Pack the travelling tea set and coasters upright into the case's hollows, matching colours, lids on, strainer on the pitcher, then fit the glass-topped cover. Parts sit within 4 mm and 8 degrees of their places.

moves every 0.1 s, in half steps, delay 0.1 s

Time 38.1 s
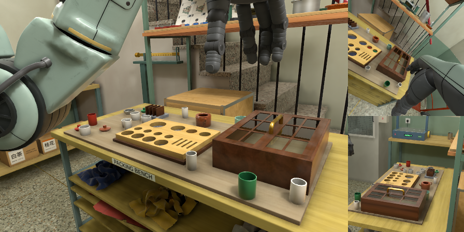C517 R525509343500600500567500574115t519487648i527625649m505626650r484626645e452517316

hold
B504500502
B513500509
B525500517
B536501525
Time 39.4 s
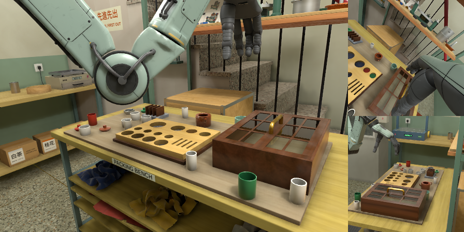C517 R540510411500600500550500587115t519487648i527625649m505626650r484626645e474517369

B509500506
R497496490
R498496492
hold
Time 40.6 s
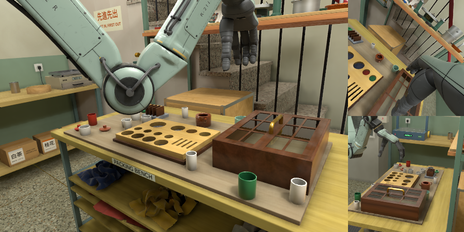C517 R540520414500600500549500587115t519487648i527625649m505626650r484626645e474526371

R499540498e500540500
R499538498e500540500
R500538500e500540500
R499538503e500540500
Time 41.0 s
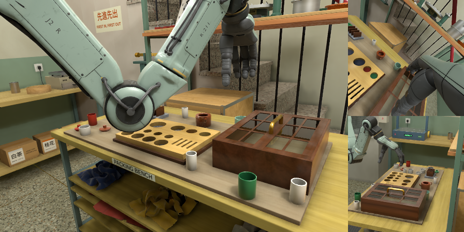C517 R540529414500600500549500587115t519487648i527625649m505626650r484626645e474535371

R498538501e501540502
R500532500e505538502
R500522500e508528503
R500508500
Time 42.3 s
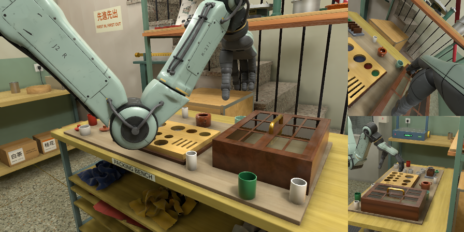C517 R540536414500600500549500587115t519487648i530625649m506626650r483576636e475543371

Rr503454438
Rr502487457
hold
Rr500500495
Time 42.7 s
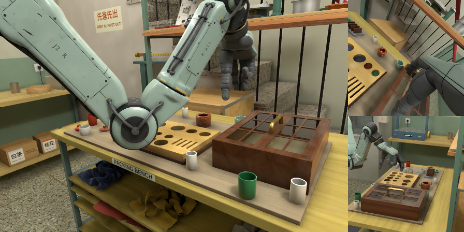C517 R540536414500600500549500587115t519487647i530625649m508626650r486549581e475543371

R496500505t500502501i500495501m500498500
R485502519500498500500t500506501i500492501m500494500r500500499
R469502536500494500500t500509501i500489500m500491500
R454502555502490499500t500511501i500489500m500489500
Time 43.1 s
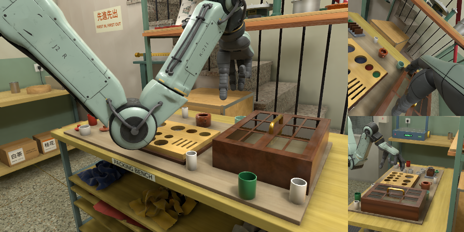C517 R536536418500600500547500588108t519491648i530616650m508620650r486549580e473544373

R461502547502492499500t500509501i500490500m500489500
R481502521t500506500i501490500m500489500
Rt500504499i500489500m500489500
Rt500503498i500496500m500489500
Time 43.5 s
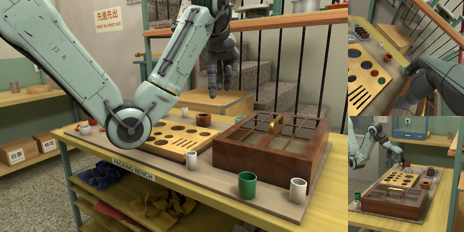C517 R531536424501600501544499590084t520502649i531603650m508607650r486549580e470545376

Rt500506499i500496500m500495500
Rt500508500i500497500m500495500
Rt500510500
Rt500505501i500497500m500495500r500500499
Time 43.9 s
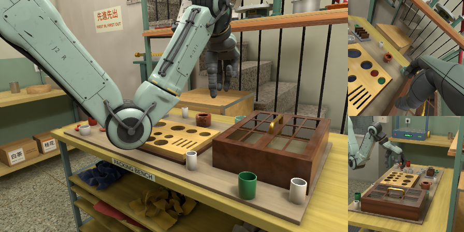C517 R531536424501600501544499590070t520510649i531599650m508599650r486549580e470545375

Rt500499500i500499500m500499500r500499500
Rt500501500r500499500
R489502510500498500500t500504500i500497500m500498500r501500500
R477508525500494500500t501516499i500492500m500492499r500501497
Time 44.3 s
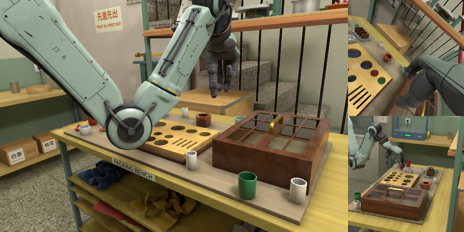C517 R530537425500600501543499590066t520512649i531597650m508597650r487548580e470545376

R460516545500490500500t500501500i500501500m500501500r500501500
R444522562500486500500t499500500i500502500m500501500
R436526573500484500500t499494500i500505500m500505500
R432528577500482500500m500502500
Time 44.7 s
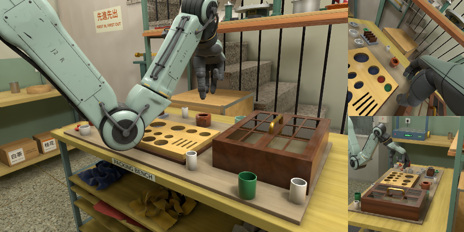C517 R519541438501600501534499594062t519516649i531597650m508596650r487549579e463548380

R431528576500482500500
R431526576500482500500t500499500
R431526576500482500500
R432526577501482502500
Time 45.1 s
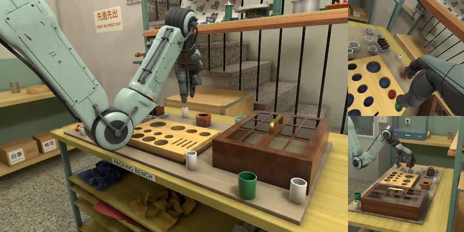C517 R504547455501600500521500598064t519515649i531597650m508598650r487549580e455550386

R432528577501482502500
R433528576502482499500
R433526575502482499500
R431526576501482502500
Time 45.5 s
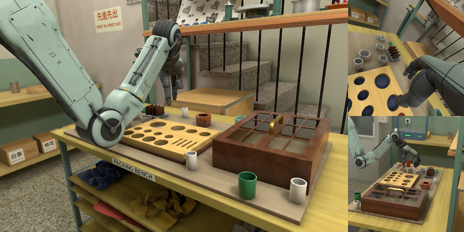C517 R488553472501600499507501600064t519514649i531597650m508598650r487549580e448550391

R432526577501482502500
R432528577503482501500
R433528576503482501500
R433526576503482501500
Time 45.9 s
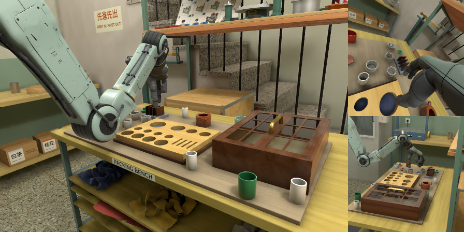C517 R473560489500600499492501600064t519514649i531597650m508598650r487549580e444549398

R441528568503484501500
R452532556503486501500
R471534535503490501500
R489534514500494500500
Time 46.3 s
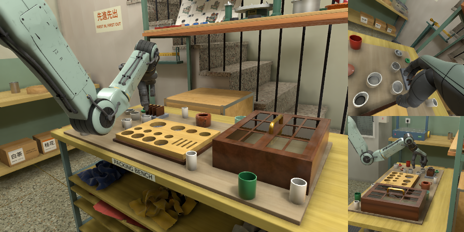C517 R462567502500600499482501598064t519514649i531597650m508598650r487549580e441547403

R499524503500496500500
R500510500
R502502499503500501500
hold
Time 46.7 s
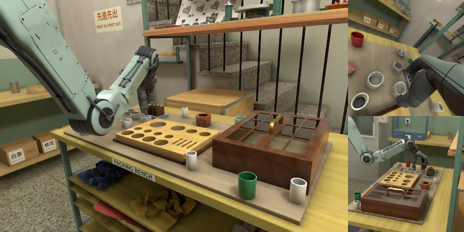C517 R462570502500600500480500598064t519514649i531597650m508598650r487549580e440548402

Rt500501500i500499500m500499500
R502506499t500504500i500496500m500496500
R503518501t500505500i500495500m500495500
R503526501t500505500i500495500m500495500
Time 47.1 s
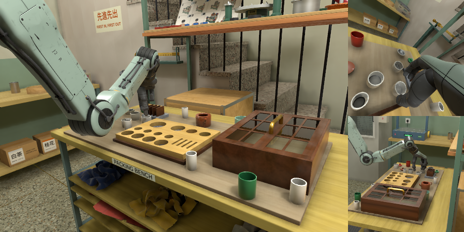C517 R462572502500600500480500598058t519517649i531594650m508595650r487549580e440548401

R503526501t500504500i500495500m500495500
R502526499t500504500i500495500m500495500
R500524500t500504500i500494500m500495500
R500518500t500504500i500494500m500495500
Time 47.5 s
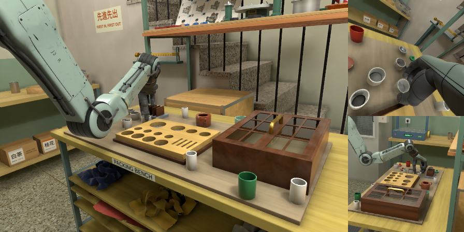C517 R462578502500600500480500598048t519522649i531588650m508588650r487549580e440549400

Rt500504500i500494500m500495500
Rt500505500i500494500m500495500
Rt500500499i500499500m500495500
Rt500502500i500498500m501500500
Rt500506499i500497499m500499499r500500499
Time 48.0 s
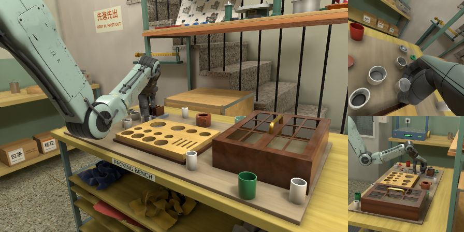C517 R462579502500600500480500598041t519523649i531583650m508583650r487549580e440549399

Rt501510499i500496499m500499499r500500496
Rm499497499
R499486498500502500500t501509499i499495499m500496499r500500496
R499466498500504500500r500500497
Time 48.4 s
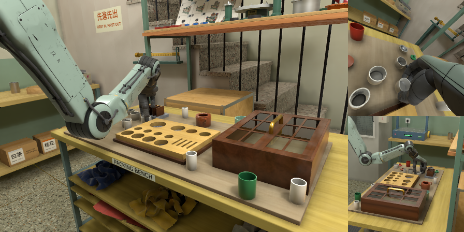C517 R462579502500600500480500598039t519525649i531583650m508584650r487549576e440549399

R497448486500512500500r500500497
R493438468500522500500i499494499r500500497
R484444443500530500500t501510498r500501497
R478456421498534501500t501511498m500495499r500501497
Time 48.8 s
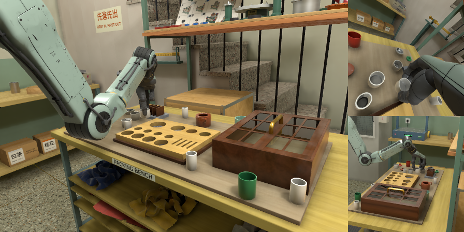C517 R461567497500600501493499600039t519525649i531583650m508583650r487549572e437551396

R473476408498536501500i499494499r500501497
R472490402498536501500r500501497
R473500399497536499500i499493498
R473506399497536499500r500501498
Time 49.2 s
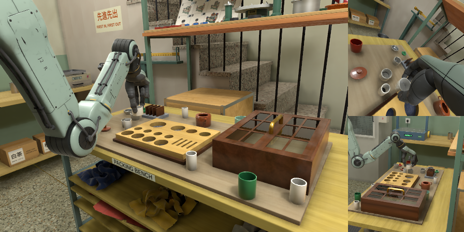C517 R456562476500600501520499598039t519526649i531583650m508583650r487550569e428557379

R474514405498534501500
R478522417498532501500
R485530440498524501500
R493534468497512499500
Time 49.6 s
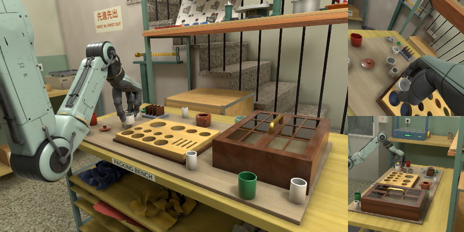C517 R451565457500600501544499590039t519525649i531583650m508583650r487551567e421560360

R496524488497504499500
hold
R500502500
hold
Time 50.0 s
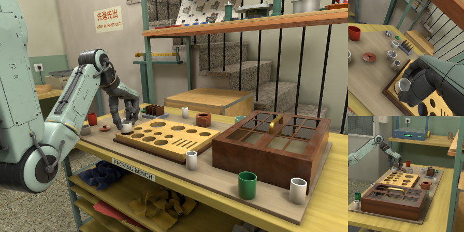C517 R450570454500600500547500588039t519525649i531583650m508583650r487551567e420560357

hold
R503502501
R505504502
R503508501
R500514500
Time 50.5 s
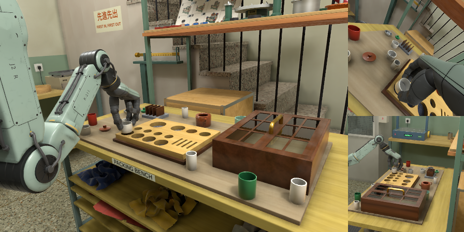C517 R451570455500600500547500588039t519525649i531583650m508583650r487551567e420560357

R499522498
R500526500
R500520500
hold
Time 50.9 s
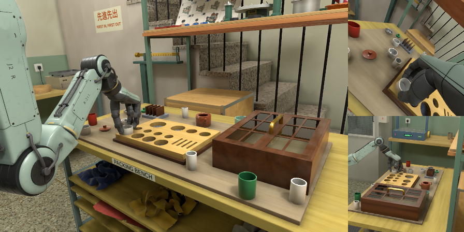C517 R451575454500600500547500588039t519525649i531583650m508583650r487551567e419560354

hold
Rt501507499i500496500m500497499
R500498500t500502500i500499500m500499500
Rt500499500i500501500m500501500
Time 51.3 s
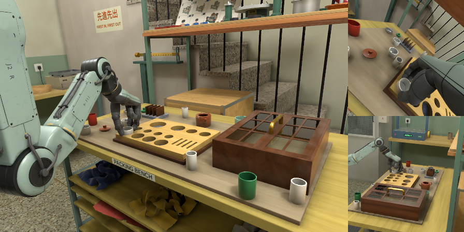C517 R451575454500600500547500588040t519525649i531583650m508583650r487551567e419560354

hold
Rt500499500i500501500m500501500
Rt500499500i500501500m500501500
R500498500t500496500i500504500m500504500
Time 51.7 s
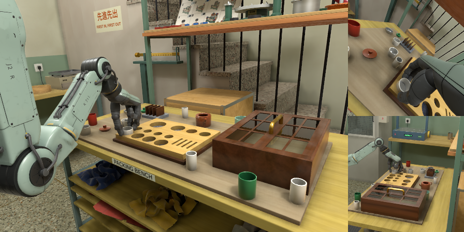C517 R451575454500600500547500588043t519523649i531585650m508585650r487551567e419560354

R500494500t500494500i500508500m500509500r500498505
R500482500t500492500i500511500m500511500r500497507
R499468503t500493500i500510500m500509500r500497508
R496466518500498500500t500496500r500499507
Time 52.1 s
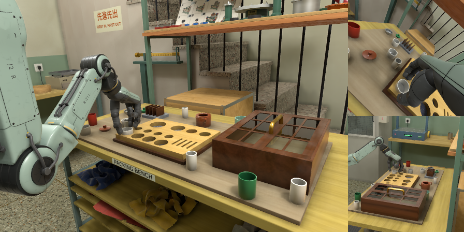C517 R451571455500600500547500588061t519516649i531595650m508596650r487548574e420560356

R490470539500496500500r500500505
R483480565498492501500r500501504
R481490586498490501500
R479496596500488500500r500500501
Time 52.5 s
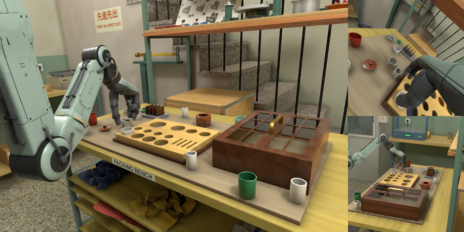C517 R447567468500600499543501590065t519514649i531598650m508597650r487549579e423559371

R476500598503488501500
R476506593503488501500
R480512584502488499500
R486518561502492499500t500501500
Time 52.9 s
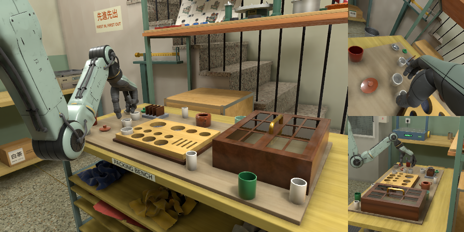C517 R442568489501600499534501594065t519514649i531598650m508597650r487548579e425556387

R490522534503496501500
R496514513
R501504502
hold
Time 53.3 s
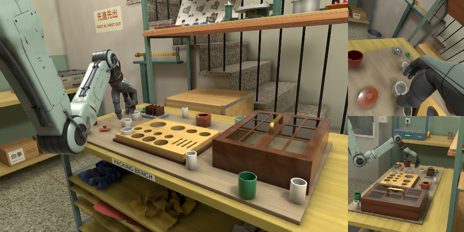C517 R441571493500600500532500595064t519514649i531598650m508597650r487548579e425555389

R502502499500500500500
R500502500t500501500i500498500m500498500
R502510499t500505500i500495500m500495500
R504518498m500495500
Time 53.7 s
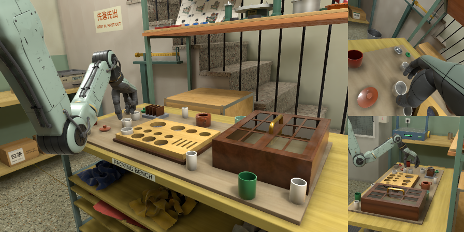C517 R441572493500600500532500595061t519515649i531596650m508596650r487548579e425555388

R504522498t500505500i500495500m500495500
R502522499t500504500i500495500m500495500
R500522500t500504500i500495500m500495500
R500520500t500504500i500494500m500495500
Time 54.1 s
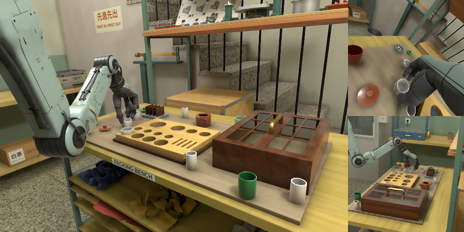C517 R442577493500600500532500595049t519521649i531590650m508589650r487548579e425556386

R500512500t500505500i500494500m500494500
R500504500t500505500i500494500m500494500
Rt500505500i500494500m500494500
Rt500502499i500499499m500499499
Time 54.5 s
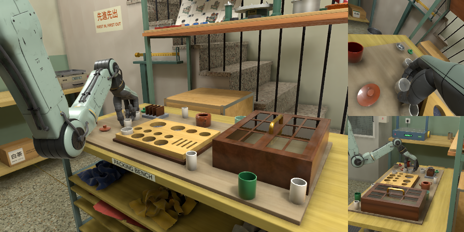C517 R442578493500600500532500595041t519524649i531584650m508584650r487548579e425556385

Rt500507499i499498499m500498499r500500499
Rt501511498i499497499m500497498r500500496
Rt501512498i499495499m500495498
R500496500i500494499r500500496
R500482500m500494499r500500497
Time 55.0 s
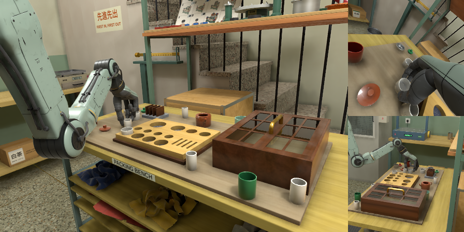C517 R442579493500600500532500595039t520526649i531584650m508584650r487548576e425556385

R500462500500502500500r500500497
R502442499500504500500r500501497
R502430495500506500500r500501497
R508438480500508500500
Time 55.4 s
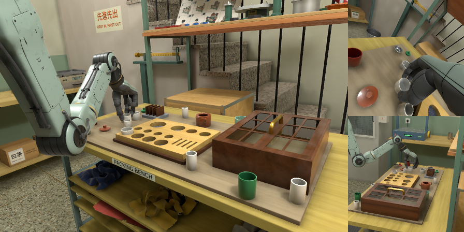C517 R442569493500600500534500594039t520526649i531584650m509584650r487549572e425555390

R516454461498508501500r500501497
R526472437498508501500
R535486419500510500500
R537496409500510500500r500501498
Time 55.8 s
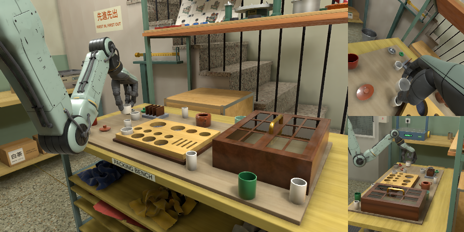C517 R446560482500600500540500592039t520526649i531584650m509584650r487550569e426556384

R538500407497510499500
R538502407497512499500
R539504408498512501500
R538506411498510501500
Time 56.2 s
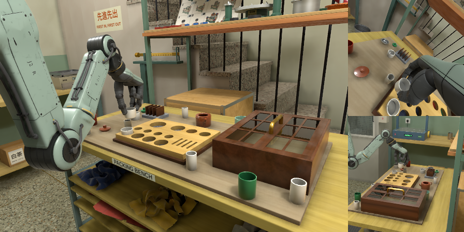C517 R455560462500600501548500588039t520526649i531584650m509584650r487551567e424559369

R533512420497510499500
R522522442499508498500
R514532466499506498500
R506538486497504499500
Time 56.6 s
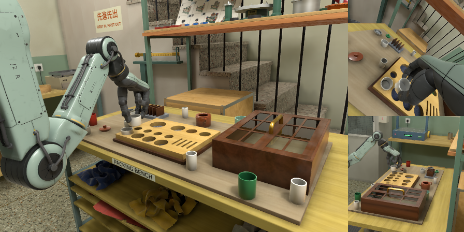C517 R461563446500600501554499584039t520526649i531583650m509584650r487551567e420560357

R503538496
R500522500
R499508498500502500500
R500500500
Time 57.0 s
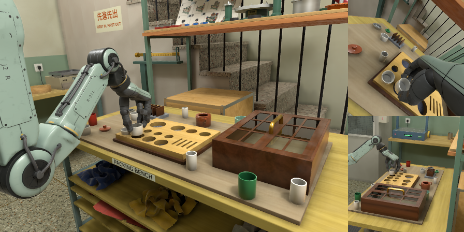C517 R462569445500600500555500584039t520526649i531583650m509584650r487551567e418560353

hold
hold
hold
R503500501
R503504501
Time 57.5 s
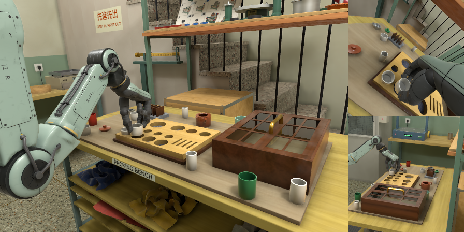C517 R462569445500600500556500583039t520526649i531583650m509584650r487551567e418560353

R503512501
R500518500
R500524500
R500524500
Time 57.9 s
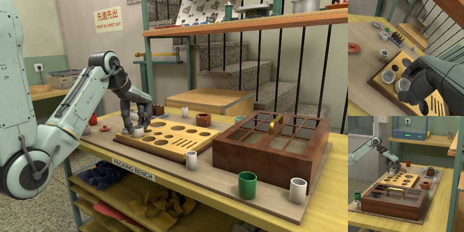C517 R462572446500600500556500583039t520526649i531583650m509584650r487551567e417560352

R500516500
hold
hold
hold
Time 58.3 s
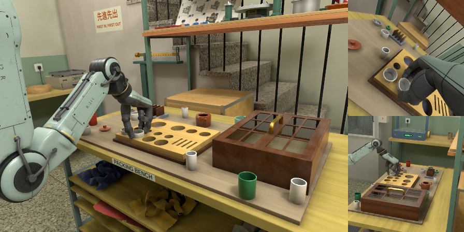C517 R462575446500600500556500583039t520526649i531583650m509584650r487551567e417560350

R499498498t500505499i499497500m500497499
Rt500499500i500499500m500499500
R500498500i500501500m500501500
hold
Rt500499500i500502500m500502500
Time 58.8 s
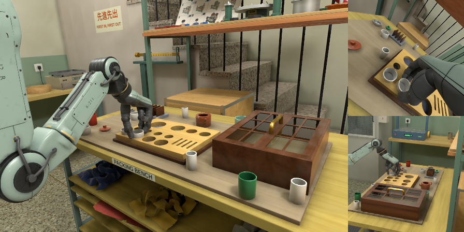C517 R462575445500600500556500583042t520524649i531585650m509585650r487551567e417560350

R500498500
Rt500495500i500505500m500505500r500500501
R500496500t500493500i500508500m500509500r500498506
R500480500t500491500i500511500m500511500
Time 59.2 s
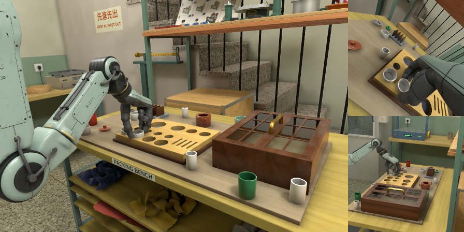C517 R462575445500600500556500583051t519520649i531589650m509590650r487551569e417560351

R499466503500498500500t500494500r500499506
R497462520500494500500t500497500r500499507
R491468540500490500500i499502500
R485478568500484500500
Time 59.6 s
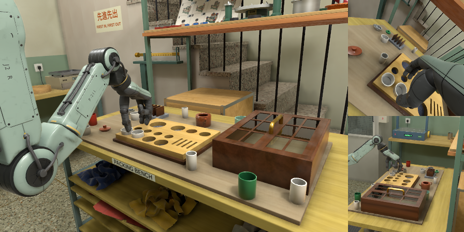C517 R461567450500600500552500585064t519514649i531597650m509597650r487548578e421560358

R480486589500480500500m499500499r500500502
R478492599500476500500
R477496601500476500500
R477498601501476502500
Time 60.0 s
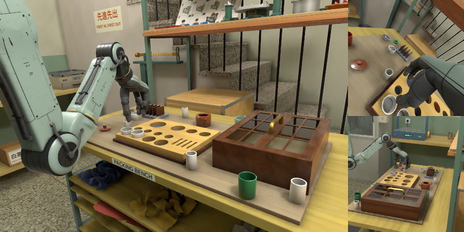C517 R457565471501600499537501593065t519514649i530598650m508597650r487548580e427558376

R477500601501476502500
R477500601503476501500
R477500601503476501500
R477502601503476501500
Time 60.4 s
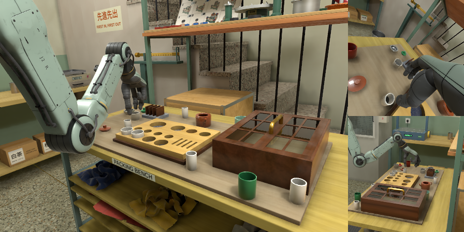C517 R451565494500600499518501598065t519514649i530598650m508597650r487548580e431553394

R479506600503478501500
R481512595503478501500
R482516588504480500500
R489522562504486498500
